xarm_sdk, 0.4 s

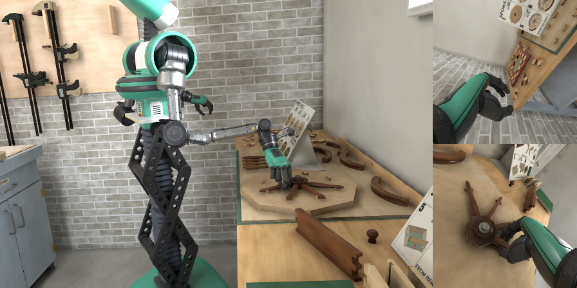R 266 -537 898, 0 0 -100, -16 -99 0, 15, tips 14 32 124, 23 61 126, 6 62 125, -10 41 60, -21 41 54. L 397 360 1056, 48 32 -82, -80 55 -25, 26, tips 15 -26 124, 24 -67 126, 7 -68 125, -10 -41 66, -21 -39 59. Base. Camera -444 -1481 1344, 42 88 -23, 89 -45 -7
right.set_servo_cartesian([266.1, -537.3, 898.3, -179.9, -0.2, -8.9])
right.set_gripper_position(131)
right.move_thumb(14.2, 31.7, 124.1)
right.move_index(23.5, 61.2, 125.5)
right.move_middle(6.4, 61.8, 125.1)
right.move_ring(-10.3, 41.4, 59.5)
right.move_little(-21.3, 41.1, 54.0)
left.set_servo_cartesian([396.7, 360.0, 1055.8, -162.8, 31.1, -115.6])
left.set_gripper_position(231)
left.move_thumb(15.1, -26.5, 124.4)
left.move_index(23.7, -67.4, 125.5)
left.move_middle(6.8, -67.7, 125.4)
left.move_ring(-10.0, -40.7, 66.3)
left.move_little(-21.4, -39.4, 59.3)
base.move(0.0, 0.0, 0.0)

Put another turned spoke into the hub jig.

right.set_servo_cartesian([267.7, -537.3, 901.8, -179.9, -0.4, -8.9])
right.set_gripper_position(169)
right.move_thumb(13.6, 29.2, 124.4)
right.move_index(23.7, 64.5, 125.8)
right.move_middle(6.5, 64.7, 124.9)
right.move_ring(-9.7, 40.9, 60.1)
right.move_little(-20.3, 40.2, 54.8)
left.set_servo_cartesian([397.0, 360.1, 1055.6, -162.9, 31.1, -115.6])
left.move_thumb(15.1, -26.6, 124.4)
left.move_index(23.6, -66.8, 125.7)
left.move_middle(6.8, -67.8, 125.4)
left.move_ring(-10.1, -40.9, 66.3)
left.move_little(-21.1, -39.4, 59.2)
base.move(0.1, 0.0, 0.0)
